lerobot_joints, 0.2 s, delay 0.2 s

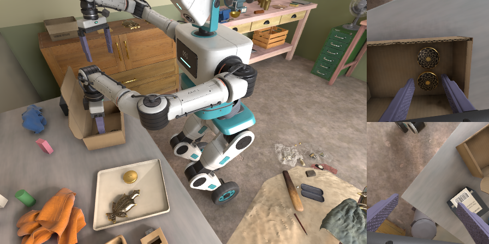R joints 121 58 -97 90 -75 106 -96, 467 -348 980, 6 1 -100, 77 64 5, 128. L joints 87 8 -84 72 79 -90 61, 544 1 793, 13 -1 -99, 4 100 -1, 60. Torso joints 219. Base. Camera 444 688 1374, -28 -68 -67, -92 39 -1
{"right_j1.pos": 120.5, "right_j2.pos": 57.8, "right_j3.pos": -96.6, "right_j4.pos": 89.8, "right_j5.pos": -74.6, "right_j6.pos": 106.1, "right_j7.pos": -96.1, "right_grip.pos": 100, "left_j1.pos": 87.0, "left_j2.pos": 8.0, "left_j3.pos": -84.2, "left_j4.pos": 72.0, "left_j5.pos": 79.0, "left_j6.pos": -90.0, "left_j7.pos": 61.5, "left_grip.pos": 47, "t1.pos": 219.1, "forward.pos": 0.0, "left.pos": 0.0, "turn_left.pos": 0.0}

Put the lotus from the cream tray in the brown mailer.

{"right_j1.pos": 120.6, "right_j2.pos": 57.8, "right_j3.pos": -96.6, "right_j4.pos": 89.7, "right_j5.pos": -74.5, "right_j6.pos": 106.2, "right_j7.pos": -96.1, "right_grip.pos": 100, "left_j1.pos": 92.9, "left_j2.pos": 13.3, "left_j3.pos": -80.4, "left_j4.pos": 82.6, "left_j5.pos": 85.4, "left_j6.pos": -98.5, "left_j7.pos": 83.6, "left_grip.pos": 50, "t1.pos": 218.2, "forward.pos": 0.0, "left.pos": 0.0, "turn_left.pos": 0.0}
